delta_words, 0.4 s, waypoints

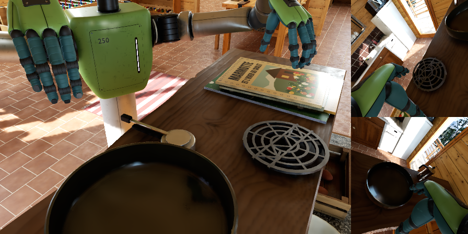R -177 187 402, 0 100 0, 47 0 -88, 96, tips 15 -12 123, 21 106 124, 4 106 125, -13 107 122, -28 104 102. L 247 242 632, 0 100 0, -42 0 91, 96, tips 15 12 123, 21 -106 124, 4 -106 125, -13 -107 122, -28 -104 102. Camera 1542, -1 55 83, 100 1 0

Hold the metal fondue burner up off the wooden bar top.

R right 0 L left 114 down 45 near 53 cw 26
